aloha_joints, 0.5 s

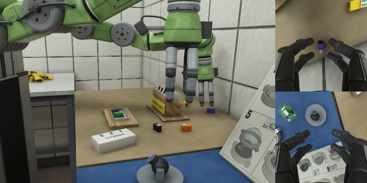R joints 12 6 88 21 117 152 15, 549 -299 196, 0 0 -100, 0 100 0, 45, tips 18 -31 147, 18 30 147, -18 30 147, -18 -30 147. L joints -2 34 35 26 34 -105 -63, 687 171 48, 14 -2 -99, 14 99 0, 30, tips 18 23 147, 18 -23 146, -18 -23 147, -18 23 146. Torso joints 741. Base. Camera 526 -749 303, -13 96 -24, 99 14 1
[-0.038, 0.585, 0.618, 0.447, 0.587, -1.827, -1.103, 0.24, 0.018, 0.023, 0.147, 0.018, -0.023, 0.146, -0.018, -0.023, 0.147, -0.018, 0.023, 0.146, 0.213, 0.105, 1.531, 0.359, 2.039, 2.646, 0.254, 0.36, 0.018, -0.031, 0.147, 0.018, 0.030, 0.147, -0.018, 0.030, 0.147, -0.018, -0.030, 0.147, 0.741, 0.000, 0.000, 0.000]

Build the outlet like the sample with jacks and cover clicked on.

[-0.040, 0.609, 0.552, 0.404, 0.535, -1.712, -1.155, 0.13, 0.018, 0.015, 0.147, 0.018, -0.016, 0.146, -0.018, -0.015, 0.146, -0.018, 0.015, 0.147, 0.213, 0.099, 1.514, 0.384, 2.034, 2.652, 0.250, 0.36, 0.018, -0.031, 0.147, 0.018, 0.031, 0.146, -0.018, 0.031, 0.146, -0.018, -0.030, 0.146, 0.745, 0.000, 0.000, 0.000]
